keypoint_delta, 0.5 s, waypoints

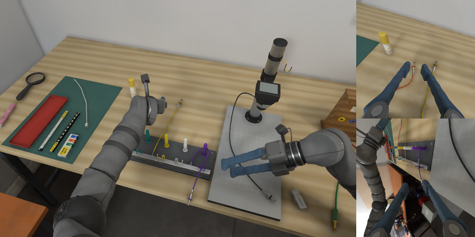R 157 622 354, -81 58 10, 58 81 2, 41. L -82 673 682, 8 61 79, 100 -1 -9, 32. Camera 746, 0 75 66, 100 -1 0

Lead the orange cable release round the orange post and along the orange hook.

R500500500500500499500500499 L501510511493499504501498502
